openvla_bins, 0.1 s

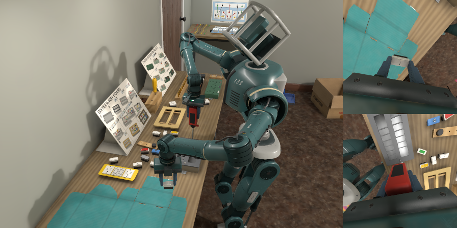R 117 8 1568, 2 84 54, -95 -14 26, 42. L -13 290 1248, 2 85 53, 100 -4 4, 44. Base. Camera 1047, -2 -85 -53

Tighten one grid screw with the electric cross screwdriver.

128 121 124 128 128 128 63 128 128 128 128 128 128 70 128 128 128
